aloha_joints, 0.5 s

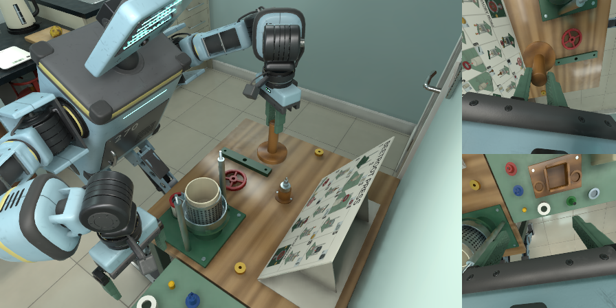R joints 139 60 -90 100 -78 104 -138, 503 -346 992, 0 0 -100, 0 -100 0, 110. L joints 146 16 -88 72 109 -106 -57, 553 82 1084, 1 0 -100, -90 43 0, 25. Torso joints 333. Base. Camera 830 -473 1578, -43 58 -69, 82 58 -3
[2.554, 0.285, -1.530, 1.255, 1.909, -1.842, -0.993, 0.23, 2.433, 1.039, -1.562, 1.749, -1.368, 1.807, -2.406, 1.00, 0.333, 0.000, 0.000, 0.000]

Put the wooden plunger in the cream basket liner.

[2.590, -0.035, -1.499, 1.113, 1.960, -1.811, -0.806, 0.00, 2.433, 1.039, -1.562, 1.750, -1.368, 1.806, -2.406, 1.00, 0.333, 0.000, 0.000, 0.000]
